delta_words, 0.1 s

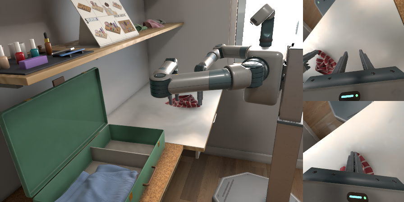R 317 700 1609, 0 100 0, -88 0 -47, 2. L 108 582 1406, 5 98 17, -77 15 -63, 46. Base. Camera 738, -2 38 93, 100 7 0

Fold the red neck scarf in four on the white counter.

R right 0 tipaway 0 close 2 L left 5 down 17 away 65 tipaway 2 cw 8 tipleft 3 B500500500
